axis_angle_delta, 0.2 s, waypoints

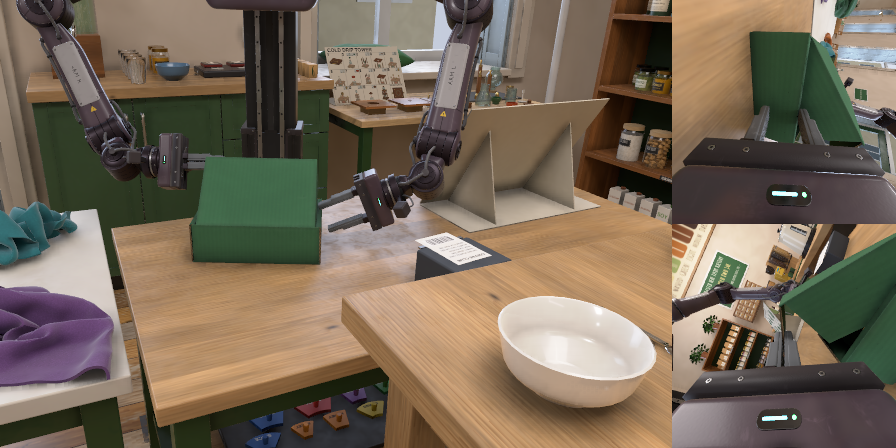R 302 -70 150, 7 100 4, 45 1 -89, 2. L 369 162 63, 0 -92 -39, -1 -39 92, 42. Base. Camera 1432 163 484, -92 1 -38, 0 100 3

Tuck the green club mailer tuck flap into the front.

right position: -0.4 0.0 1.1; rotation: -0.02 1.00 0.03 17.7; gripper: 3.0
left position: -0.1 0.1 -0.7; rotation: 0.96 0.19 0.21 1.8; gripper: 4.0
base: 0.0 0.0 0.0
